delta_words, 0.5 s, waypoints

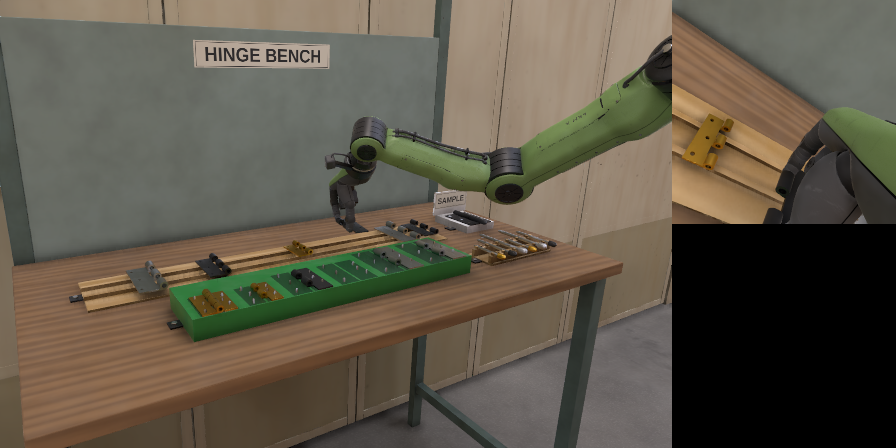R 22 339 1125, 5 100 2, -37 -1 93, 33, tips 15 13 124, 15 78 125, 6 45 63, -10 43 56. Base. Camera 431, 1 29 96, 100 -2 0

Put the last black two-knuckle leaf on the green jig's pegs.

R right 42 down 8 near 22 tipaway 1 cw 5 tipright 1 close 15t503536491i505464489m500500500r500500500 B500500499
